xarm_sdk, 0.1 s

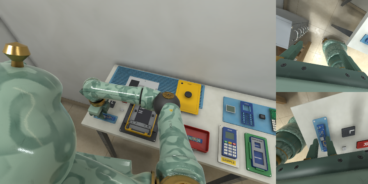R 414 66 39, -1 0 -100, 98 -18 -1, 23. L 388 323 132, 0 0 -100, 0 -100 0, 110. Base. Camera 64 -167 751, 58 9 -81, 14 -99 -1
right.set_servo_cartesian([414.2, 66.1, 38.9, -179.6, 0.3, 79.9])
right.set_gripper_position(176)
left.set_servo_cartesian([388.3, 323.2, 131.8, -180.0, 0.1, 0.1])
left.set_gripper_position(850)
base.move(0.0, 0.0, 0.0)

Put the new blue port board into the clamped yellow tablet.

right.set_servo_cartesian([413.8, 65.4, 30.6, -179.6, 0.3, 79.9])
left.set_servo_cartesian([388.4, 323.0, 131.9, -180.0, 0.0, 0.0])
